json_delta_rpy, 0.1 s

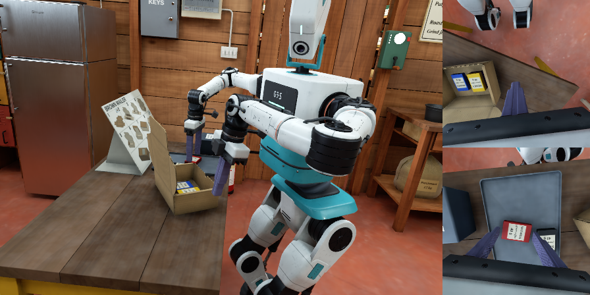R 312 -361 39, 0 0 -100, 61 79 0, 86. L 381 121 121, 15 -9 -98, -10 99 -10, 0. Base. Camera 681 860 541, -36 -87 -34, -93 35 8

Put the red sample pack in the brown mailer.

{"right": {"position": {"x": 0.4, "y": -0.9, "z": -6.3}}}
